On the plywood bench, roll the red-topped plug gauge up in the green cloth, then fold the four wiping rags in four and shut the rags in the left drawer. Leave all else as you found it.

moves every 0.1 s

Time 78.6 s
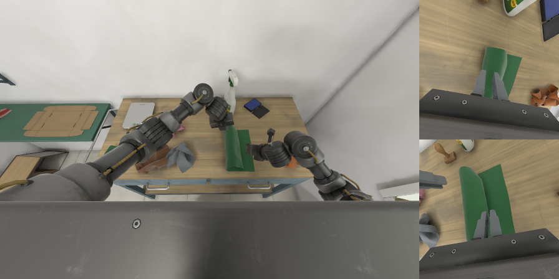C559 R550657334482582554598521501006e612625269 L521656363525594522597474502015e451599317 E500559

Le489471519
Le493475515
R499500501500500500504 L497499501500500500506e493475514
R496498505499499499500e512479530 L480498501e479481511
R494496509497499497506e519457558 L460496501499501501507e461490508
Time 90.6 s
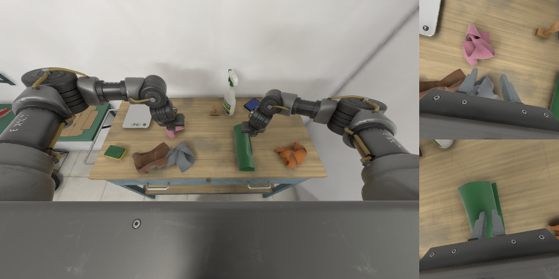C559 R553665361500597526600500501014e606579319 L457645359500593538600500501049e401562326 E500559

hold
hold
hold
hold
hold
hold
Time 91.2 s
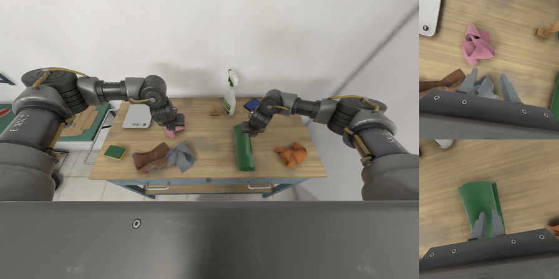C559 R553665361500597526600500501014e606579319 L457645359500593538600500501049e401562326 E500559

hold
hold
hold
hold
hold
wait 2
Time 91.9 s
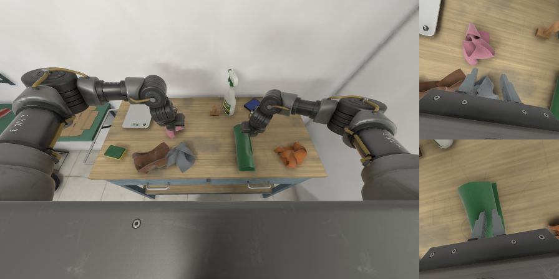C559 R553665361500597526600500501014e606579319 L457645359500593538600500501049e401562326 E500559

hold
hold
hold
hold
hold
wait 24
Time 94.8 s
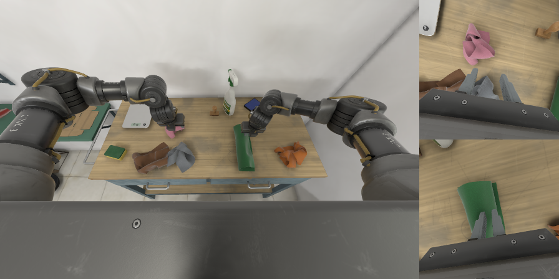C559 R553665360500597526600500501014e606579319 L457645359500593538600500501049e401562326 E500559

hold
hold
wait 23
R500498500
R500496500
R500493500
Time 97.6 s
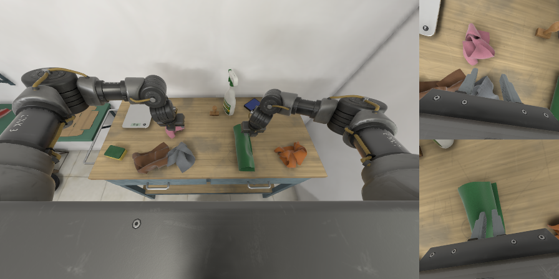C559 R553664360500597526600500501014e606578319 L457645359500593538600500501049e401562326 E500559

R499490500
R492489500
R482491500
R472495499
R469498500
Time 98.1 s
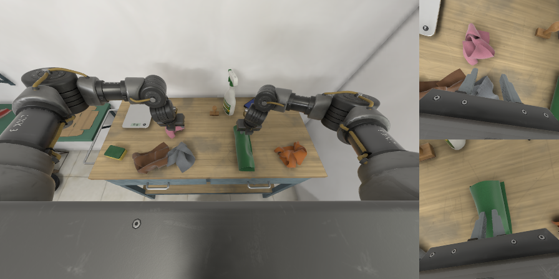C559 R545660360500597526600500501014e602577322 L457645359500593538600500501049e400562326 E500559

R475502500
R485505500
R493507499
R498505499
R499503500
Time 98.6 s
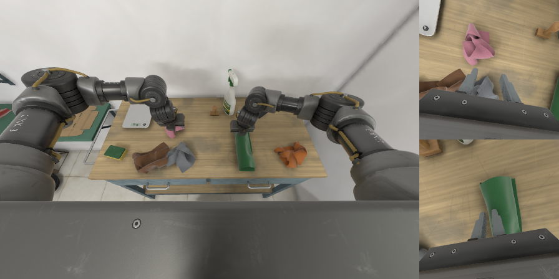C559 R539662360500597526600500501014e595579324 L457645359500593538600500501049e400562326 E500559

hold
hold
hold
hold
hold
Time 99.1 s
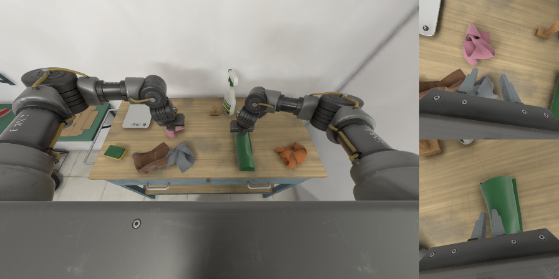C559 R539663360500597526600500501014e595579324 L457645359500593538600500501049e401562326 E500559

R500502500
R500503500
R500503499
R500502499
R500502500
